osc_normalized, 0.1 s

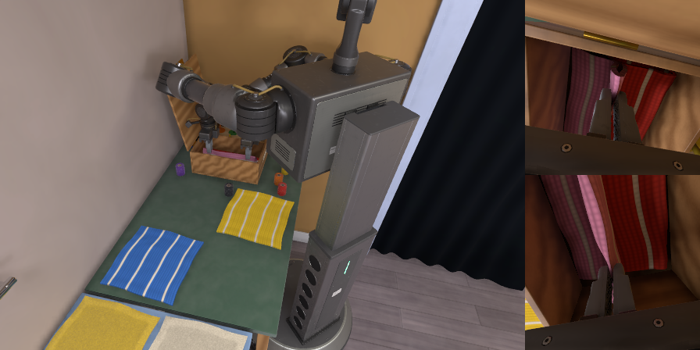R 435 54 92, 0 0 -100, 72 -69 0, 4. L 560 184 91, 0 -1 -100, 72 -69 0, 5. Base. Camera -537 646 969, 62 -43 -65, -53 -85 6

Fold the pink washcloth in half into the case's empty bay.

[0.029, -0.029, -0.028, -0.008, -0.005, 0.000, 0.97, 0.027, -0.027, -0.028, -0.004, -0.010, -0.006, 0.87, 0.000, 0.000, 0.000]
